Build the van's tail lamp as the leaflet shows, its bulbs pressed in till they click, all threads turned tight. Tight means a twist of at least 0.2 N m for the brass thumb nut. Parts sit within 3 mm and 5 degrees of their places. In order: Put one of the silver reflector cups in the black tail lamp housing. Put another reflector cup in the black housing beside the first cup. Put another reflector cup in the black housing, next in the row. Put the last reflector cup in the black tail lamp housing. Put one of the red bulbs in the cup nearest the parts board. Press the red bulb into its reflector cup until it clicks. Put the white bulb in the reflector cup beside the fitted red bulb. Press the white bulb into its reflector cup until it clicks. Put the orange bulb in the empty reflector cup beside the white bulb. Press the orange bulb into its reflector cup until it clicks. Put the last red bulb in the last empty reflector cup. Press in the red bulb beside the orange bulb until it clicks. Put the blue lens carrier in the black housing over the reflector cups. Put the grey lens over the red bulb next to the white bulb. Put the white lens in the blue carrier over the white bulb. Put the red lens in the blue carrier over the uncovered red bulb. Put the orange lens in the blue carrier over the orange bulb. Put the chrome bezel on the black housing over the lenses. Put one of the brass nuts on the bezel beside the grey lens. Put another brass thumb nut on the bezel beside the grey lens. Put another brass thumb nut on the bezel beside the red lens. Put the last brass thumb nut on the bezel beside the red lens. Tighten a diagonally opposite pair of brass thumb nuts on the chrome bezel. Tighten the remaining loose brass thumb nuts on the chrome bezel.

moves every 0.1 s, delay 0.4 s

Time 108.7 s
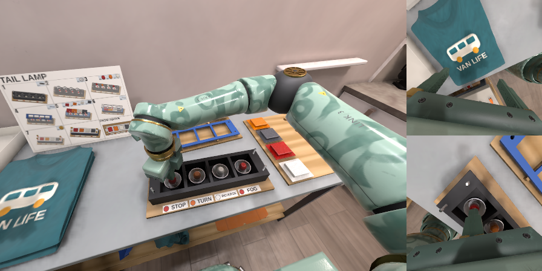C546 R475601300501600500530500595000e545537317 L374567273500600500589500455110e365537206 E486546

R500507499
R500506500
R501504500
hold
hold
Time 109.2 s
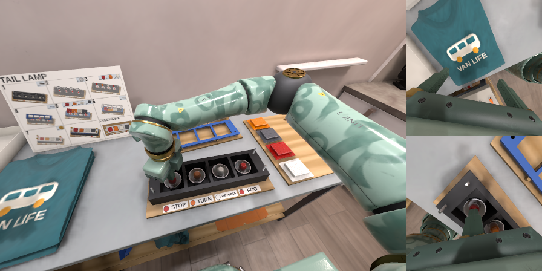C546 R475602300501600500530500595000e545538317 L374567273500600500589500455110e365537206 E486546

R501507500
R501510500
R501513500
R501515500
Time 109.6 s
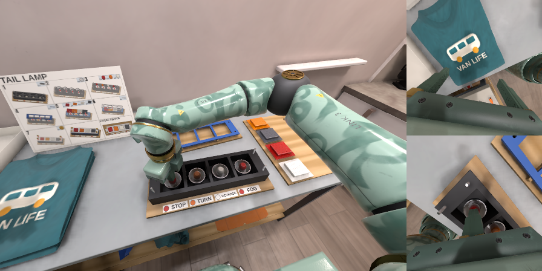C546 R475603300500600500530500595000e545538317 L374567273500600500589500455110e365537207 E486546

R500500501500500500510
R499500501500500500505
hold
hold
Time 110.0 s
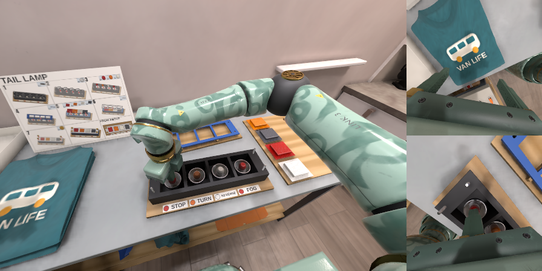C546 R475603301500600500530500595000e545539318 L374567274500600500589500455110e365537207 E486546

R501500499
R501500500500500500530
R503496505500503500500
R507490513500507500500
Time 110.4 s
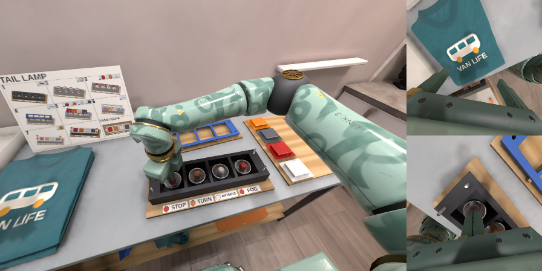C546 R475603301500600500530500595000e545538317 L374567273500600500589500455110e365537206 E486546

R511489528500514500500
R514492543500521500500
R516495553500525500500
R517497555500526500500
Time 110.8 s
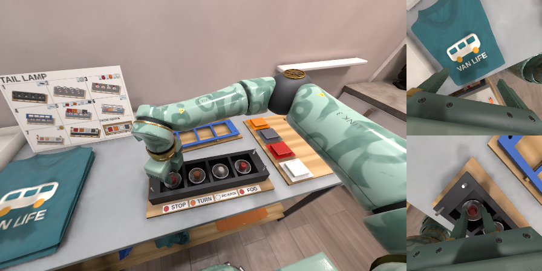C546 R476601303500600500535500594030e547537318 L374567273500600500589500455110e365537206 E486546

R518497555500527500500
R518497555500527500500
R517497554501526499500
R516498552501526499500
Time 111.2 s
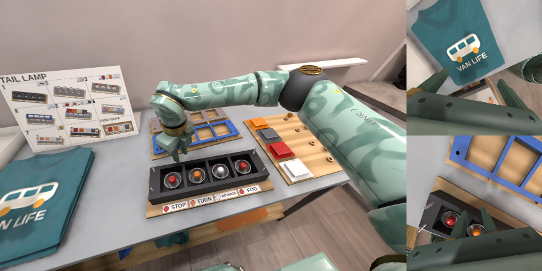C546 R482599324500600499565500576030e555537318 L374567273500600500589500455110e365537206 E486546

R513501543501522500500
R510507530501515500500
R506509518501508500500
R502509507
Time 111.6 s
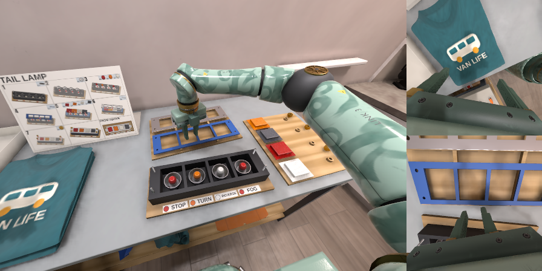C546 R490598348501600499590500544030e556537319 L374567273500600500589500455110e365537206 E486546

R500507501
R500504500
R500502500
hold
